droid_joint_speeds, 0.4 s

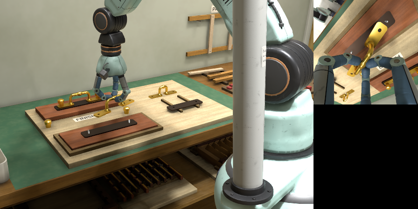R joints -6 30 102 -2 41 1, 486 48 120, 0 -1 -100, 99 11 0, 9, tips 0 -20 132, 7 4 130, -8 5 130. Torso joints 286. Base. Camera -360 732 575, 63 -66 -40, -72 -70 2

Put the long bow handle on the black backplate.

[-0.11, 0.13, 0.10, -0.03, -0.23, 0.83, 1.00, 0.000, 0.002, -0.002, 0.000, 0.000, 0.000, -0.003, -0.001, 0.000, 0.000, 0.000, 0.000, 0.000]
